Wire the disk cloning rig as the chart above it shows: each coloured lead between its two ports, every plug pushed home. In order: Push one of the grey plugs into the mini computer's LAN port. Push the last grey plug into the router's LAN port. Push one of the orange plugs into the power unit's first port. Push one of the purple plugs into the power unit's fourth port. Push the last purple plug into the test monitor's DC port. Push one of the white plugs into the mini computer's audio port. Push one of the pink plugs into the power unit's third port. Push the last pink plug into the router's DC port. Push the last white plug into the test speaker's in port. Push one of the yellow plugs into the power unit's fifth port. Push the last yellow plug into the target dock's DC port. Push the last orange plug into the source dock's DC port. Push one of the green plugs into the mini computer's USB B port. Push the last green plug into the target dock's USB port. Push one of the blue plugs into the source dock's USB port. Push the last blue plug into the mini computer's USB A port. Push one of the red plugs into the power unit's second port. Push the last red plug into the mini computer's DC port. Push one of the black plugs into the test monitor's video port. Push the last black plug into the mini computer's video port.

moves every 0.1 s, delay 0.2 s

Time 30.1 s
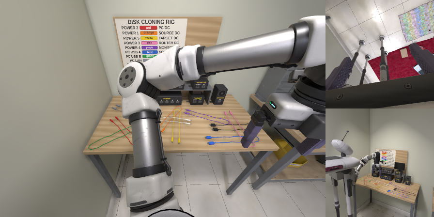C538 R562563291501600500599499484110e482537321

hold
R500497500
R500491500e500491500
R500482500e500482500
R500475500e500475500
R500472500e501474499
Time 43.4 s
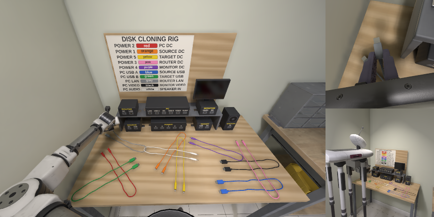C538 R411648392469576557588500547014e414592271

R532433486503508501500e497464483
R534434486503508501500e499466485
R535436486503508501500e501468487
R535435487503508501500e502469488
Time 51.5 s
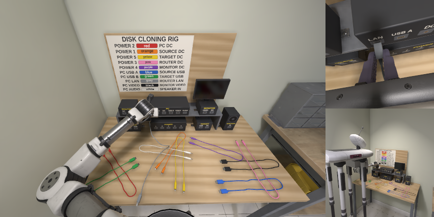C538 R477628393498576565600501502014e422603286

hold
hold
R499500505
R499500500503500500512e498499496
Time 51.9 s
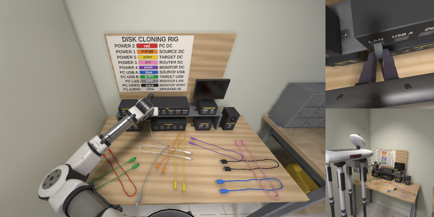C538 R477628393498577564600501502014e423603287

R500500499e498499496
hold
R500499500
hold
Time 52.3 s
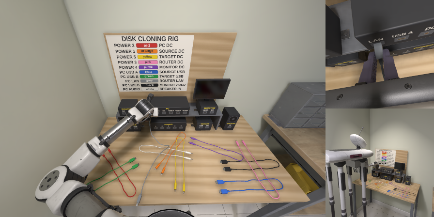C538 R477628393498576565600501502015e422602285

hold
R500499498
R500495491
R500489480
R500485462
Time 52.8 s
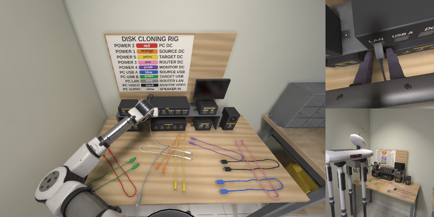C538 R477627392498575566600501502026e422602285

R500486447e486497467
R499491436e484500456
R498497432499500501500e485503450
R497503437499501501500e489509448
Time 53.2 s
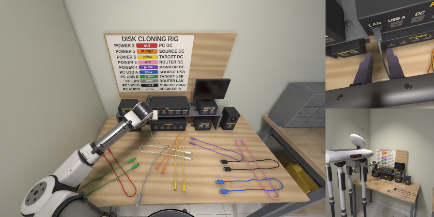C538 R477622379498575566600501502026e418602276

R497506447499503500500e493508450
R497509457498512500500
R497509464497521500500
R497508470497530501500
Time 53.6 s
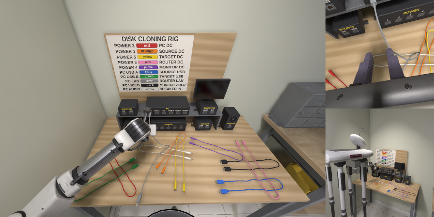C538 R476622355499575566600501501026e413604256

R498507474497535501500
R498507478497538501500
R498507480497539501500
R498507481498540502500e501499494
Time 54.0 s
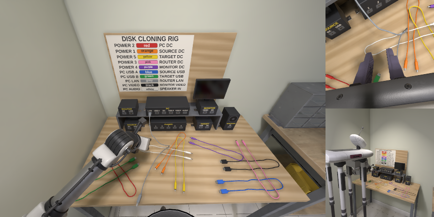C538 R475625342521578559593501464026e413607235

R498508481498540503500e499499503
R498509481498539503500e498499511
R498510481498539503500e498500517
R498510481499539503500e497497519
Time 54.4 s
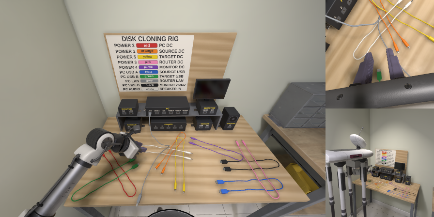C538 R474628333547580537561501421026e414607231

R498510482500539504500
R498511482500539504500
R498511482500539504500
R498511482500539504500e498494525
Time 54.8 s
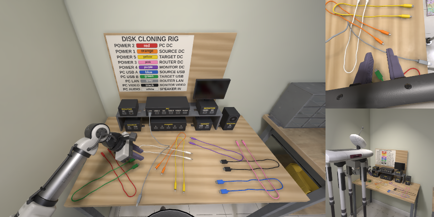C538 R473632327556582511519501402026e413606238

R498512482501539504500e496482523
R499512483502539504500e494472521
R498513483502539503500e494465520
R498513484502538503500e496463521
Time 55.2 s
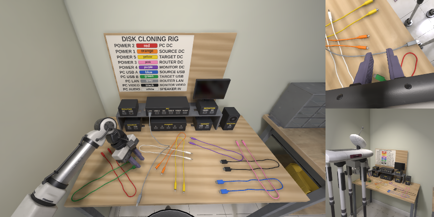C538 R472637319548585479459500409026e412604248

R498514484503538503500e498465519
R499514484504539502500e500466519
R498515484503539502500e501474518
R498516484503538502500
